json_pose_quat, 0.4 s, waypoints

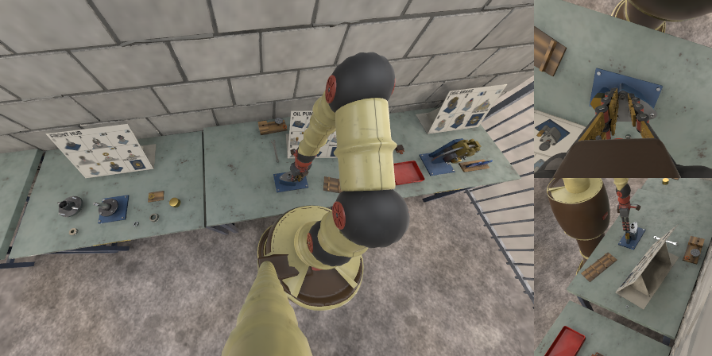R 383 -22 103, 0 0 -100, -33 94 0, 20. Base. Camera 34 185 1024, 37 -5 -93, -12 -99 0
{"arm": {"position": [0.383, -0.022, 0.103], "rotation": [0.001, 0.170, -0.985, 0.001], "gripper": 0.020}, "base": [0.000, 0.000, 0.000]}

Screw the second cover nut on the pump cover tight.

{"arm": {"position": [0.381, -0.024, 0.103], "rotation": [0.002, 0.591, -0.806, 0.001]}}
